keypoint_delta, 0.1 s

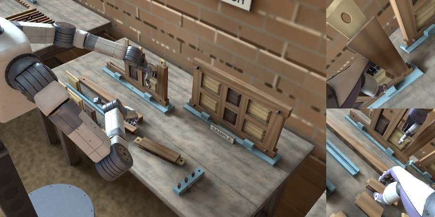R -175 1079 1109, -10 99 7, 52 0 85, 24, tips 16 25 124, 21 64 125, 4 64 125, -13 61 122, -28 61 109. L -42 991 1309, -1 100 0, -79 0 -61, 30, tips 15 -24 124, 21 -69 125, 4 -70 125, -13 -70 121, -28 -71 109. Base. Camera 1098, 0 66 75, 100 -1 0

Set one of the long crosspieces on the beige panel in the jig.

R500500500509500515491500486t502528490i499485495m500492497r501496499l500500500 L500500500496500497504500503t500501500i500500500m500500500r500500500l501500500
